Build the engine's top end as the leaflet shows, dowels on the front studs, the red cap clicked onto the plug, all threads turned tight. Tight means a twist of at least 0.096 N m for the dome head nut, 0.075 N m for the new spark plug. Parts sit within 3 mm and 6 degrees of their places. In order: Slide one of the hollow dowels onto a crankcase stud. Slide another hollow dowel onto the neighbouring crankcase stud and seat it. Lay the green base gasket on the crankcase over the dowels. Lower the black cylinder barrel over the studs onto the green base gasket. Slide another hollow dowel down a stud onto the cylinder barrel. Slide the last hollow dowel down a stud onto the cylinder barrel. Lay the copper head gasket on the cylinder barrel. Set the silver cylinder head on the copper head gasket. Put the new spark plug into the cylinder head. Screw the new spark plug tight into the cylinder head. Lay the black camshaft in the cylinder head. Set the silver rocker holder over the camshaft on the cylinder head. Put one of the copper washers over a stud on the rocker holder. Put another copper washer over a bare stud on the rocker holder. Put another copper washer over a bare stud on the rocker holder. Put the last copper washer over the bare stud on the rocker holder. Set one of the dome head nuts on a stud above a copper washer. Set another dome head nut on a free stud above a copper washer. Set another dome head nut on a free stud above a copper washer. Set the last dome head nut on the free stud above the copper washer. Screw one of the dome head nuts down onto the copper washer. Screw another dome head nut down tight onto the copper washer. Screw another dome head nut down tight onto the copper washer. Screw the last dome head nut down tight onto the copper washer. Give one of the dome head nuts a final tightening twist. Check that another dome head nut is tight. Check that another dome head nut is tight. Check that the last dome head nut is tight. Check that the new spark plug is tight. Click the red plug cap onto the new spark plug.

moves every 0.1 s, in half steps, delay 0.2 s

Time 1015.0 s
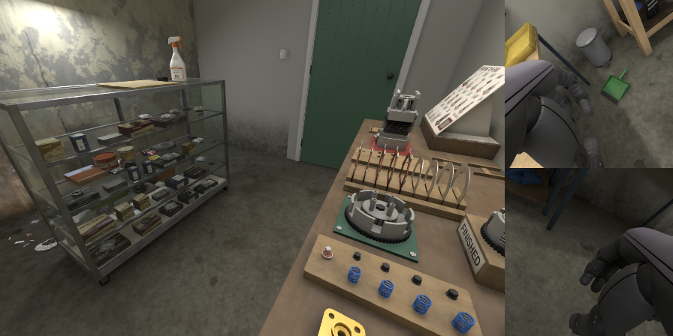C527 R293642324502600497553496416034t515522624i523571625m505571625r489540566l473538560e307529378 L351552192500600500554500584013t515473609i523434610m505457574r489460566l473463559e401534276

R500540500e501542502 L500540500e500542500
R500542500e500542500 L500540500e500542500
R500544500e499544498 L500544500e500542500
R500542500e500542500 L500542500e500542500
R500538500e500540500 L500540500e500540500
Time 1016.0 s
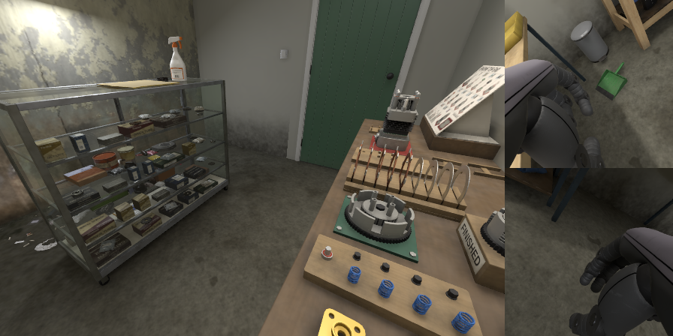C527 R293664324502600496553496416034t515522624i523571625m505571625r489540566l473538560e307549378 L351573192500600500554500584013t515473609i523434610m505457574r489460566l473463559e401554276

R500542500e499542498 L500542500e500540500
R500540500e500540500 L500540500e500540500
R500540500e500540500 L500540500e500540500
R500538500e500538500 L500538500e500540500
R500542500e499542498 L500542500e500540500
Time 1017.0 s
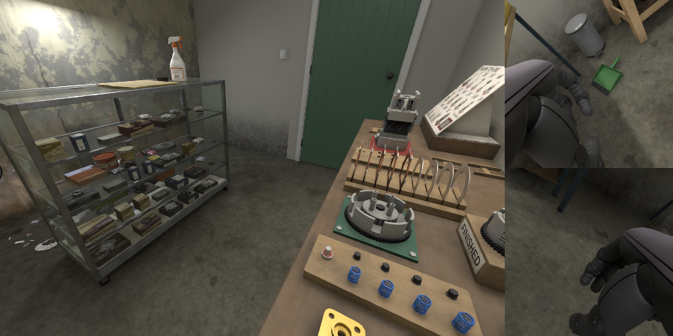C527 R293686324502600497553496416034t515522624i523571625m505571625r489540566l473538560e307571378 L351595192500600500554500584013t515473609i523434610m505457574r489460566l473463559e401576276

R500540500e500540500 L500540500e500540500
R500540500e500540500 L500540500e500540500
R500540500e500542500 L500540500e500540500
R500542500e500542500 L500540500e500542500
R500542500e500542500 L500540500e500542500
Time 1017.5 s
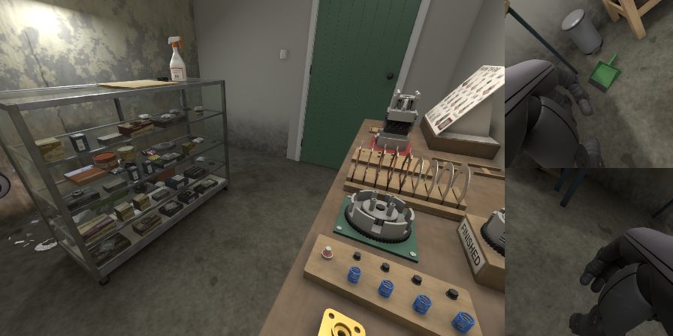C527 R293698324502600496553496416034t515522624i523571625m505571625r489540566l473538560e307584378 L351607192500600500554500584013t515473609i523434610m505457574r489460566l473463559e401590276

R500540500e500542500 L500540500e500542500
R500538500e501540502 L500540500e500540500
R500538500e501540502 L500540500e502540499
R500538500e504540503 L500538500e501542497
R500530500e506536508 L500528500e501540493
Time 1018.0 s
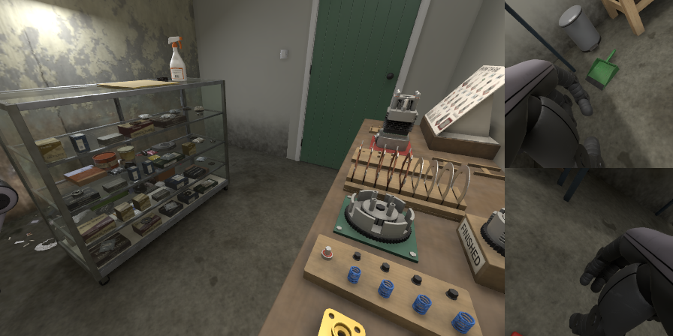C527 R293708324502600496553496416034t515522624i523571625m505571625r489540566l473538560e308593378 L351617192500600500554500584013t515473609i523434610m505457574r489460566l473463559e401599276

R502524499e505528504 L500522500e500532496
R502516499e501518502 L500516500e499520498
R500510500e499510498 L500512500e500510500
hold
L500502500
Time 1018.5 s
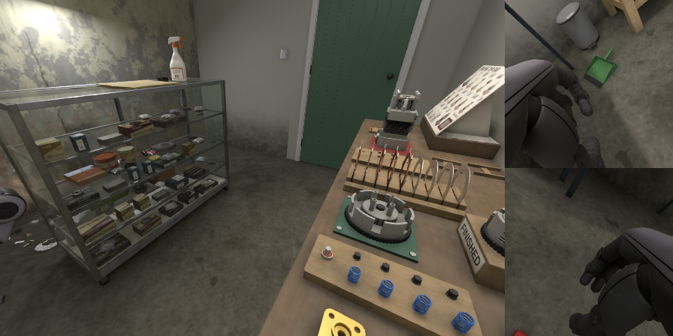C527 R293715323502600496553496416034t515522624i523571625m505571625r489540566l473538560e309602379 L351624192500600500554500584013t515473609i523434610m505457574r489460566l473463559e401608275

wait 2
R500502500 L500502500
R500508500e499508498 L500508500e500506500
R500516500e499516498 L500518500e500516500
R500526500e500528500 L500526500e500528500
R500536500e500536500 L500536500e500536500
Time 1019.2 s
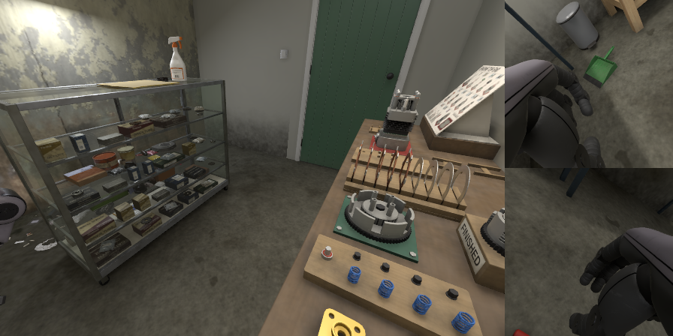C527 R293716324502600496553496416034t515522624i523571625m505571625r489540566l473538560e308603379 L351625191500600500554500584013t515473609i523434610m505457574r489460566l473463559e402609275

R500546500e496542497 L500544500e499542503
R500554500e494546492 L500554500e500542504
R500548500e495544496 L500548500e500542504
R500544500e499542498 L500544500e501542502
R500542500e500542500 L500542500e500542500
